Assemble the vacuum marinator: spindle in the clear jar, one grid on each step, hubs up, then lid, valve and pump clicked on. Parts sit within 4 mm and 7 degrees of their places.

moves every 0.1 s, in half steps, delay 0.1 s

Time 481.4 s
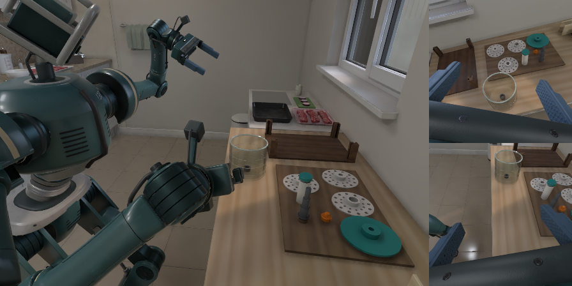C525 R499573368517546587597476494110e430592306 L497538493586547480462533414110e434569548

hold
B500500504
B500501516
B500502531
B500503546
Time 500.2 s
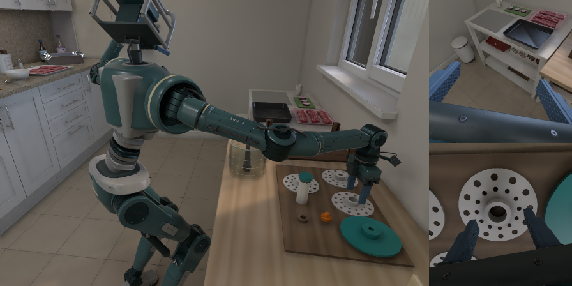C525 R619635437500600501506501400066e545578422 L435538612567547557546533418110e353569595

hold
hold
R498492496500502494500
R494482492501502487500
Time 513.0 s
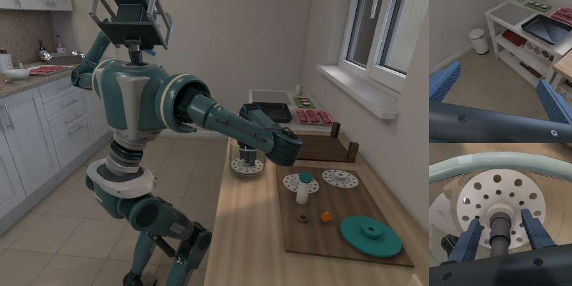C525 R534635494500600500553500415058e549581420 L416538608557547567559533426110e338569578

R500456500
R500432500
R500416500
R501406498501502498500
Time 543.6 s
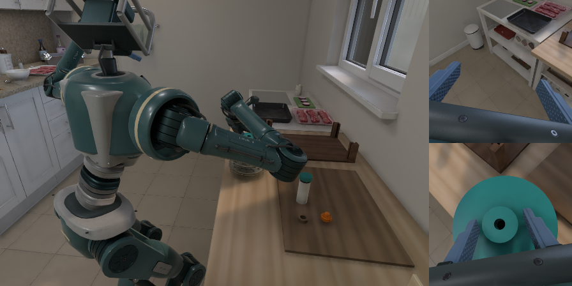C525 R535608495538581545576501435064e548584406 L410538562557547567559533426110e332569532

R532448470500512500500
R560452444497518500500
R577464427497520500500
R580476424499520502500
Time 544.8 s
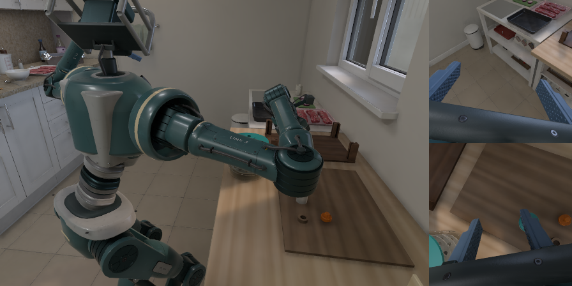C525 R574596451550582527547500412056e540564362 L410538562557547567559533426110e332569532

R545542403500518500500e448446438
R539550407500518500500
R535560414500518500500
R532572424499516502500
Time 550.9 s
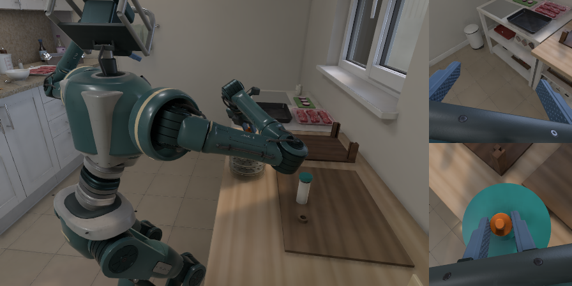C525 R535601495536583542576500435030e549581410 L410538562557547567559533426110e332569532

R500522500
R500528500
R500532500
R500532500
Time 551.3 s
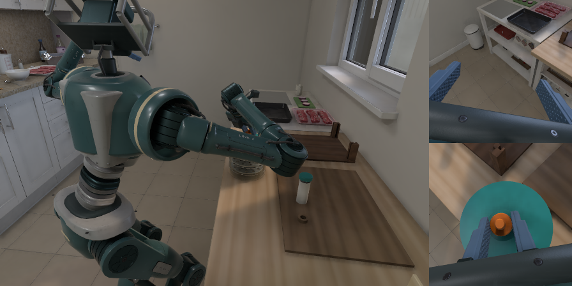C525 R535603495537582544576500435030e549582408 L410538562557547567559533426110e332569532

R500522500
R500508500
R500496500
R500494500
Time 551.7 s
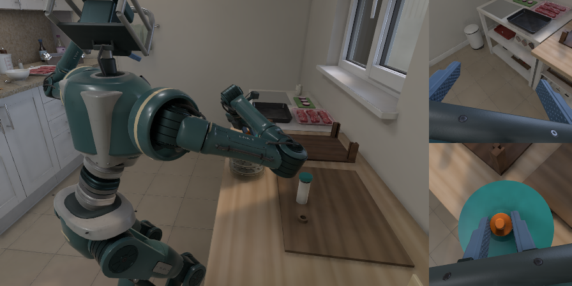C525 R535604495537582543576500435030e549583408 L410538562557547567559533426110e332570532

R500492500
hold
hold
R500496500501500498510
R500500500501500498518
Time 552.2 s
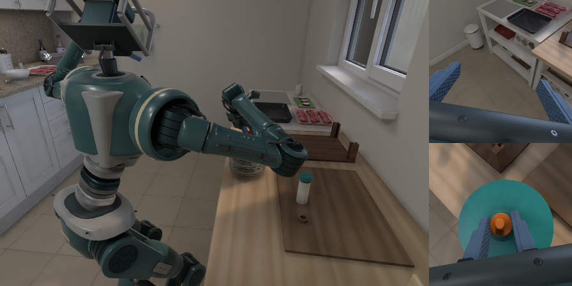C525 R535604495536583542576500435030e549582409 L411538563557547567559533426110e332569532

R500502500
hold
hold
R498498499
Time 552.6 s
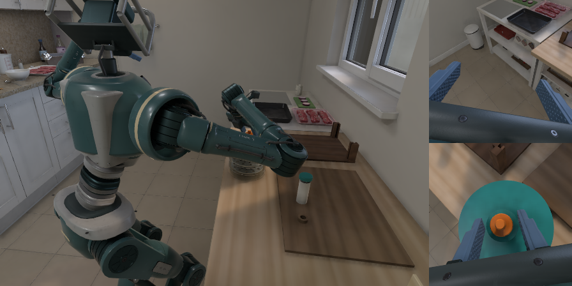C525 R535604495536583543576500435048e549582409 L410538562557547567559533426110e332569532

R498478499
R504454495500502500524
R522440474500508500500
R543442448500514500500
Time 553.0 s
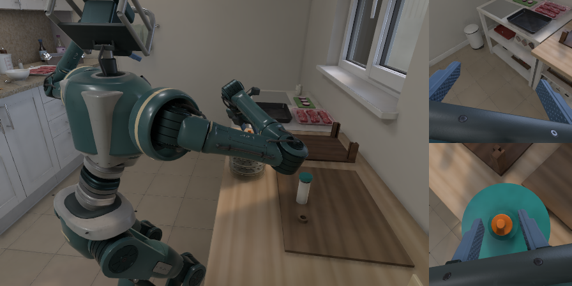C525 R536599495537583542576500435054e549580410 L410538562557547567559533426110e332569532

R562456426501518498500
R570474417501518498500
R571492416500518500500e493474393
R572506414500518500500
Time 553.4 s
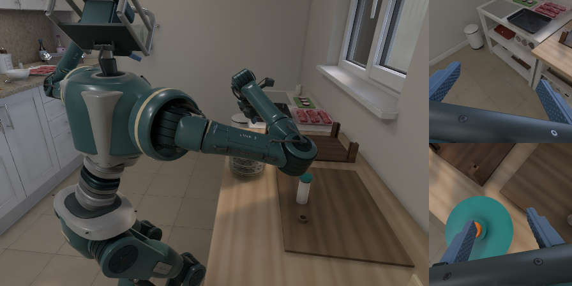C525 R547589480542582538568500426072e550574396 L410538562557547567559533426110e332569532

R571520416501518498500
R567532418501518498500
R566542422500516497500
R563550425498516499500
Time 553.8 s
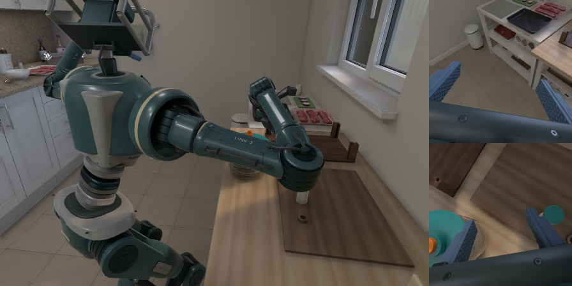C525 R562593462547582533557500418072e545569372 L410538562557547567559533426110e332569532

R560560428500516500500
R555562434501514498500
R539556452501512498500
R522546472500508500500
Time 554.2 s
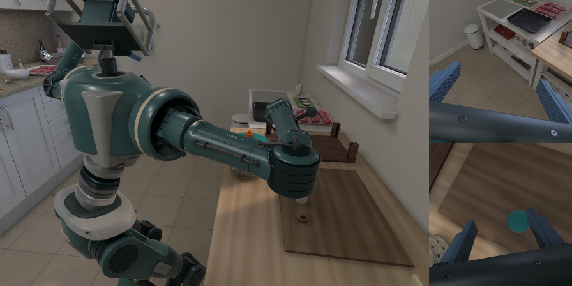C525 R575605446551581528547500412072e536560357 L410538562557547567559533426110e332569532

R509526489500504500500
R503508497
hold
hold
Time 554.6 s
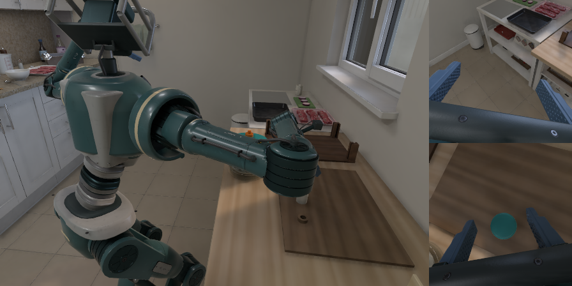C525 R578611443553581526544500410072e535559355 L410538562557547567559533426110e332569532

R500516500500500500494
R500534500
R500554500
R500564500
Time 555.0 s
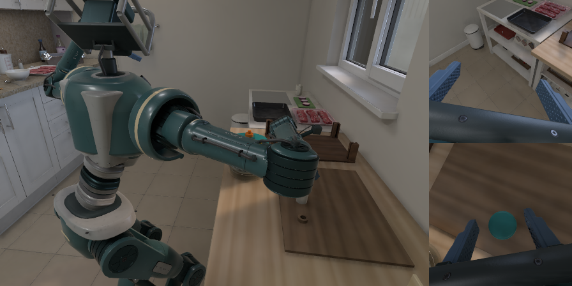C525 R578616443553581526544500410066e535560355 L410538562557547567559533426110e332569532

R499568502
R499566502
R500554500
R500540500
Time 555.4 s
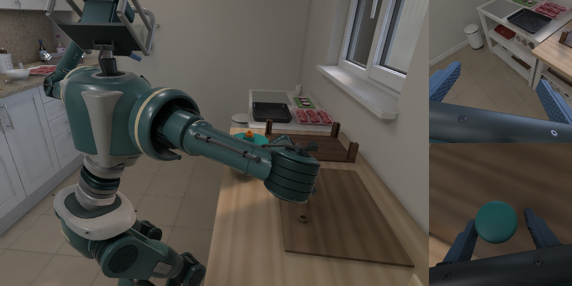C525 R578631443553581526544500410066e536563357 L410538562557547567559533426110e332569532

R500520500
hold
R500500500
hold
R500500500500500500460
R500500500500500500460
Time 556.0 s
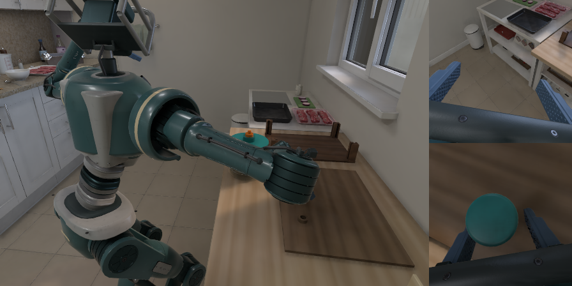C525 R578635443553581526544500410066e537565358 L410538562557547567559533426110e332569532

R500500500500500500460
R500500500500500500460
R500500500500500500460
R500500500500500500462
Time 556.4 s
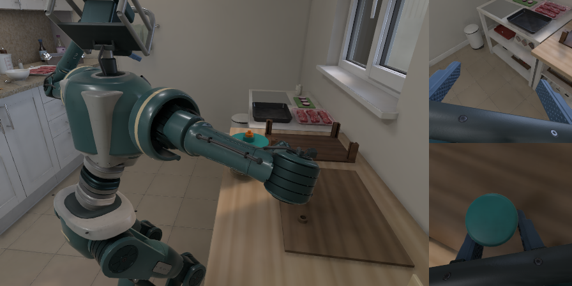C525 R578635442553581526544500410038e537565358 L410538562557547567559533426110e332569532

hold
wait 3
R499496502
R497478503500498500500
R493456508500496500500
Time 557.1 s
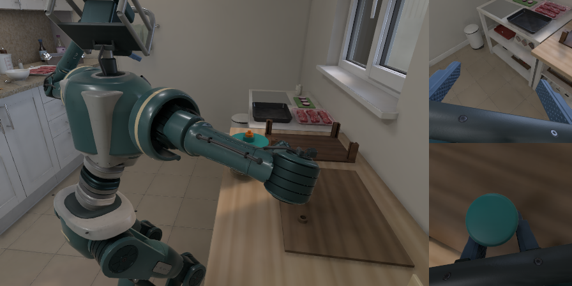C525 R578634443552581526544500410035e537565358 L410538562557547567559533426110e332569532

R482436521500494500500
R470420537500490500500
R461418548500488500500
R457422552498488499500
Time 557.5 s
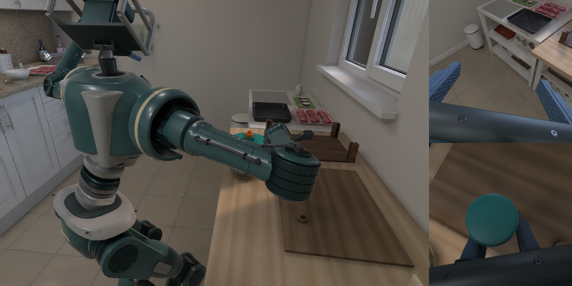C525 R573619449551581529549500413035e537564358 L410538562557547567559533426110e332569532

R454426555500488500500
R453428557500488500500e529520552
R450430560500488500500e533520566
R448434563500488500500
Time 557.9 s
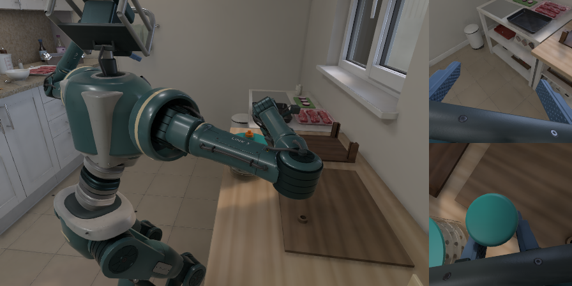C525 R563603461548581533557500418035e542568366 L410538562557547567559533426110e332569532

R445442566500486500500
R442446569500486500500
R440454572500486500500
R436462577500484500500
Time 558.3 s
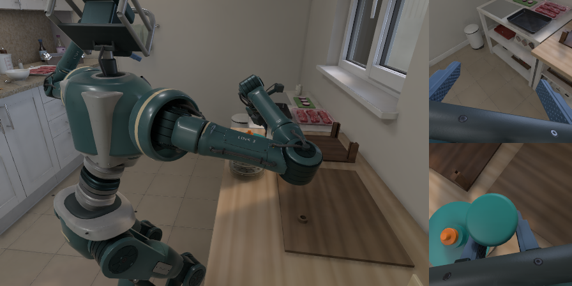C525 R551590475545581538565500424035e549573385 L410538562557547567559533426110e332569532

R436474577500484500500
R438484574500484500500
R453502557502486501500
R470514537502488501500
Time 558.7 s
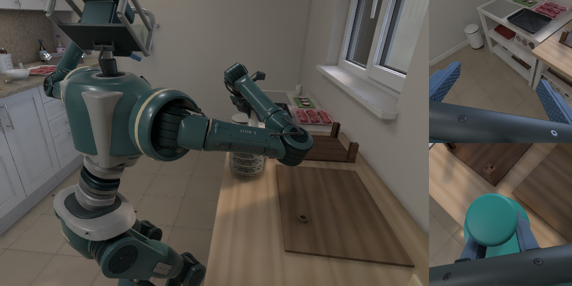C525 R538586492540581543574499432035e551574408 L410538563557547567559533426110e332569532

R486514517
hold
hold
hold
R503504500
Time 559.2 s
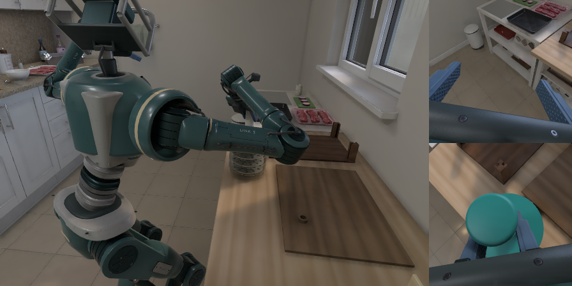C525 R535588495538581545576500435035e550575413 L410538562557547567559533426110e332569532

R503510500
R500516500
R500518500
R500518500
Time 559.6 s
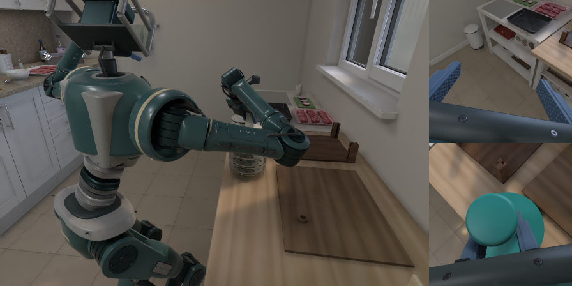C525 R535590495538581544576500435035e550576412 L410538562557547567559533426110e332569532

R500520500
R500524500
R500526500
R500528500
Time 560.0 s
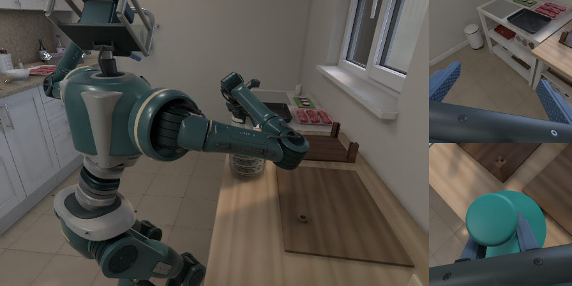C525 R535593495538580545576500435035e550578411 L410538562557547567559533426110e332569532

R502524501
R502510501
R502496501
R502492501
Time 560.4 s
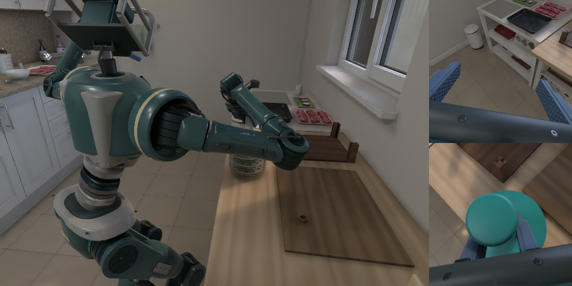C525 R535593495538581545576500435035e550578410 L410538562557547567559533426110e332570532

hold
hold
hold
R500496500501500498510
R500500500501500498527
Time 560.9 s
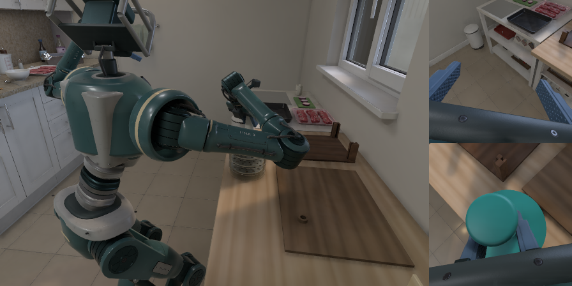C525 R535593495537582544576500435035e550578411 L411538563557547567559533426110e332569532

hold
hold
hold
R498500499
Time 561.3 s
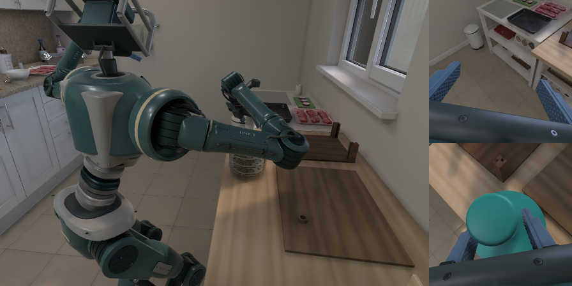C525 R535593495538581545576500435062e550578411 L410538562557547567559533426110e332569532

R494486492
R489466485e504476501
R480444477e510446498
R475430470e511422494
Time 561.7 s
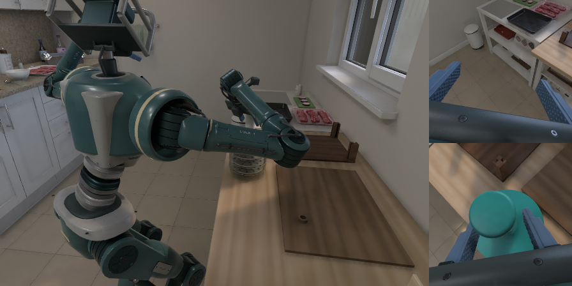C525 R534590493538581545576500435062e550575411 L410538562557547567559533426110e332569532

R472422465e509406487
R471420464e502400483
R471422467e497406479
R472428468e491414476
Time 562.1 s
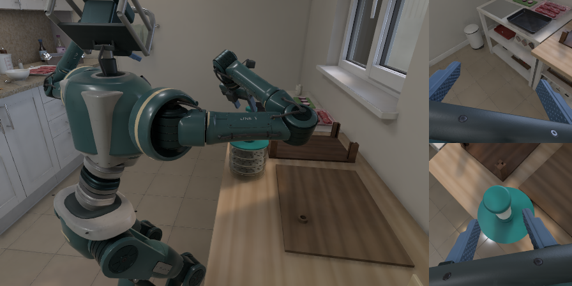C525 R528573486538581545576500435062e552557408 L410538562557547567559533426110e332569532

R477442475e490436484
R485458481e491458489
R494480492e495478493
hold
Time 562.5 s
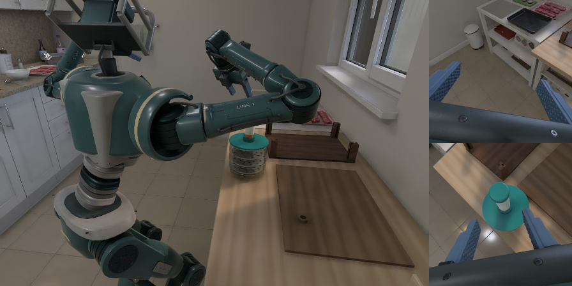C525 R523560481538581545576500435062e550542405 L410538562557547567559533426110e332569532

R500500500
hold
hold
hold
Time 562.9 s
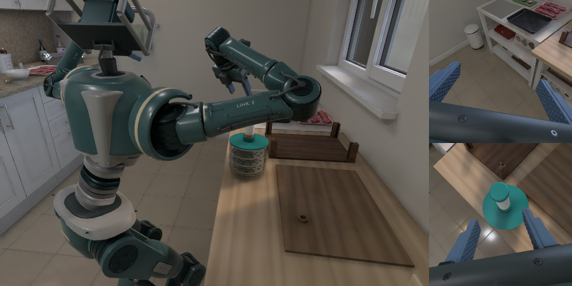C525 R523560481538581544576500435062e550541404 L410538562557547567559533426110e332569532

hold
hold
hold
hold
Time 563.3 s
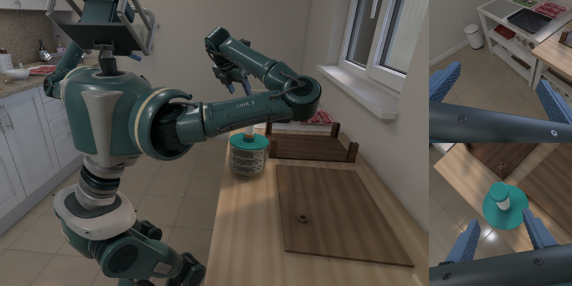C525 R523560481538581545576500435062e550541404 L410538562557547567559533426110e332569532

hold
hold
hold
hold
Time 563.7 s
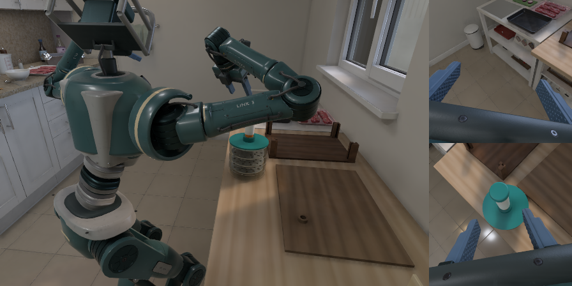C525 R523560481538581545576500435062e550541404 L410538562557547567559533426110e332569532

done
